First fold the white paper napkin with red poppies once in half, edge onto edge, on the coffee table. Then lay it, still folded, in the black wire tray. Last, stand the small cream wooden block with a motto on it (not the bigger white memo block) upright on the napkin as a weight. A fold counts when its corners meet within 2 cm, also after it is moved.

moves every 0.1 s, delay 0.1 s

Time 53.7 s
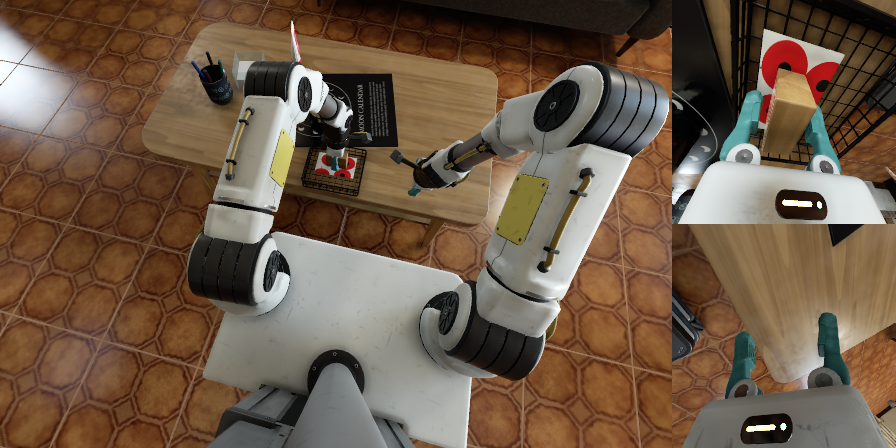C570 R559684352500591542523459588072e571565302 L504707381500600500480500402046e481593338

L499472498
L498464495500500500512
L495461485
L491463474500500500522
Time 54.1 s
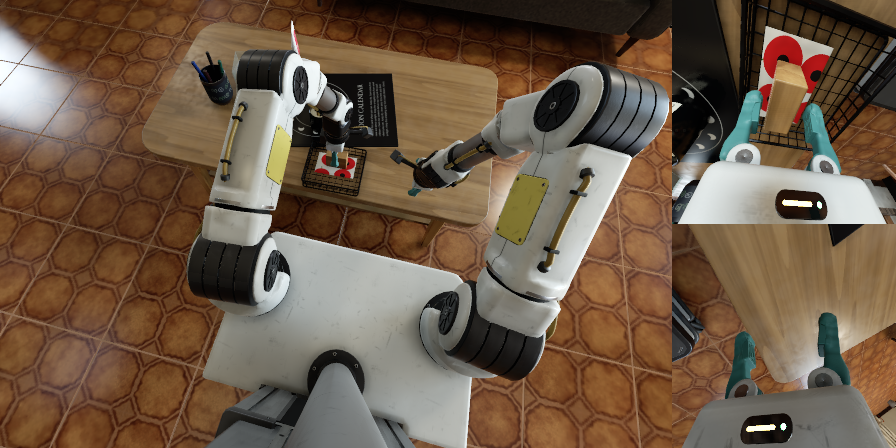C570 R559684352500591542523459588072e571565302 L504697380500600500480500402046e480582335

L488467466
L488472466500500500522
L491479472
L493486480
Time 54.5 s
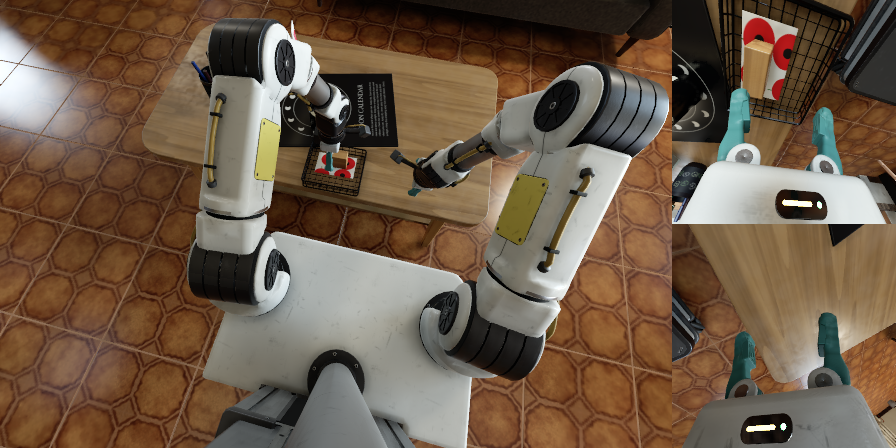C570 R559684352500591542523459588072e571565302 L500685368500600501480501402072e477568327

L496492489
hold
hold
hold
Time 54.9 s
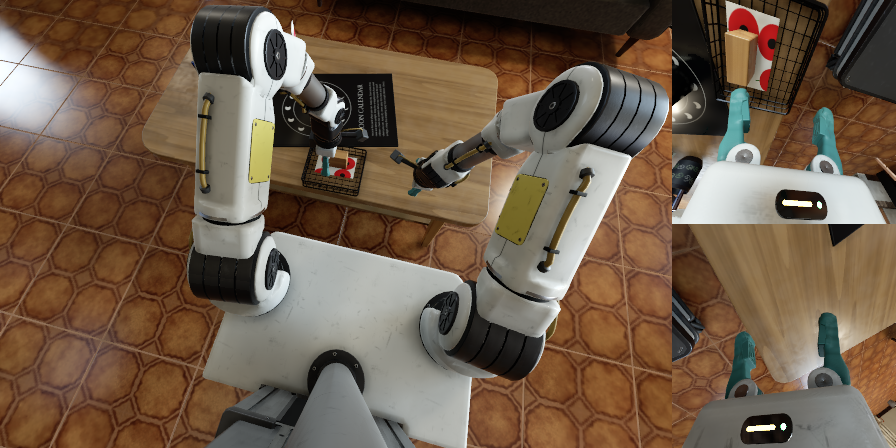C570 R559684352500591542523459588072e571565302 L499682364500600501480501402072e476565326

hold
hold
hold
hold
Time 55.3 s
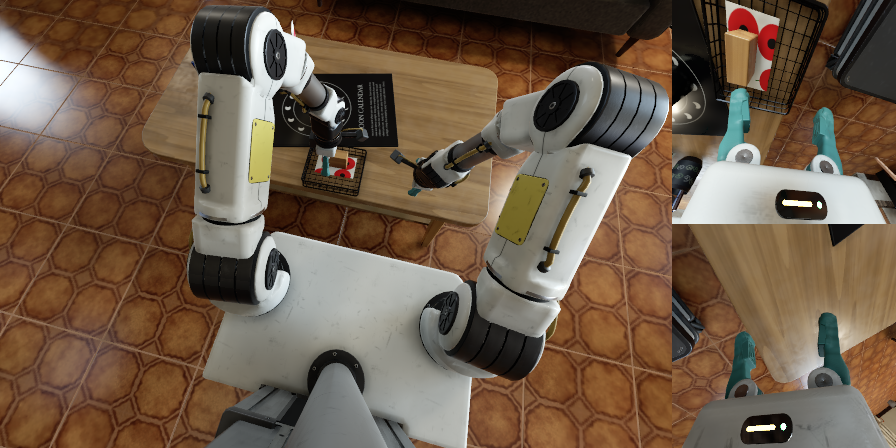C570 R559684352500591542523459588072e571565302 L499682364500600500480500402072e476566326

hold
hold
hold
hold
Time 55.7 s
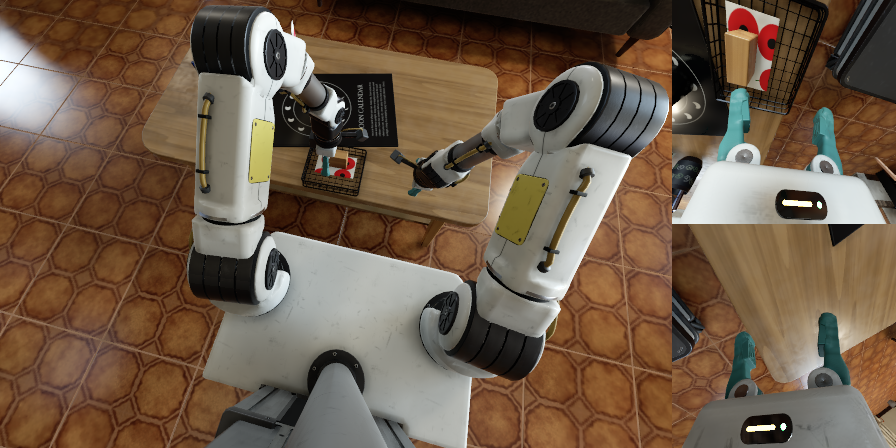C570 R559684352500591542523459588072e571565302 L499682364500600500480500402072e476566326

done
